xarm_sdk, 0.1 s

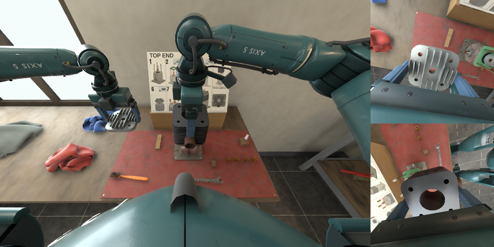R 384 -15 331, 0 0 -100, -100 0 0, 104. L 447 233 268, 1 -1 -100, 0 -100 1, 104. Base. Head 0 46. Camera 111 0 591, 70 0 -72, 0 -100 0
right.set_servo_cartesian([383.7, -14.7, 330.9, -179.8, 0.0, -90.1])
right.set_gripper_position(803)
left.set_servo_cartesian([446.7, 233.4, 268.2, 179.5, -0.3, 0.1])
left.set_gripper_position(801)
base.move(0.0, 0.0, 0.0)
head.move(-0.1, 45.9)

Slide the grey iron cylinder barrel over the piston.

right.set_servo_cartesian([382.7, -14.7, 324.9, -179.8, 0.0, -90.2])
right.set_gripper_position(707)
left.set_servo_cartesian([445.7, 233.2, 269.6, 179.5, -0.4, 0.0])
left.set_gripper_position(709)
base.move(0.0, 0.1, 0.0)
